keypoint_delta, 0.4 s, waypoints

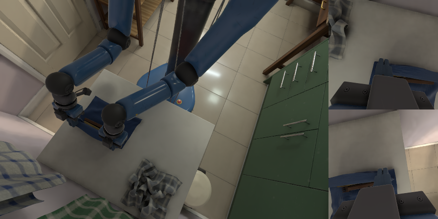R -337 662 136, -18 91 -37, -90 0 44, 2. L -163 670 40, -19 91 -37, -89 -1 45, 2. Base. Camera 1521, 8 95 30, 100 -8 0

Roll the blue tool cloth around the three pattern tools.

R518524538492497496500497492 L517520532501496492493496497 B500500500
